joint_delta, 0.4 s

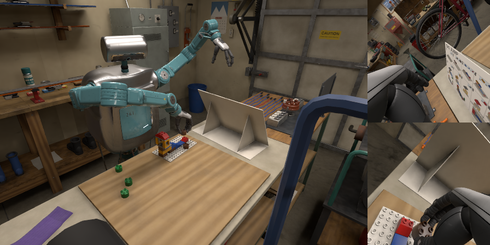R joints 115 4 -109 106 81 -35 34, 370 134 101, 0 0 -100, 24 97 0, 24, tips 15 26 124, 23 64 125, 6 65 126. L joints 40 108 13 99 109 -94 12, 347 478 407, 0 0 -100, -100 0 0, 96, tips 15 12 123, 21 -106 124, 4 -106 125. Torso joints 292. Base. Camera 1058 -605 657, -61 65 -45, 73 68 1

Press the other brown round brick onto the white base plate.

R437442516480534513348485t500524493i499490497m499485494 L501497497503497501502500 T502 B500500500
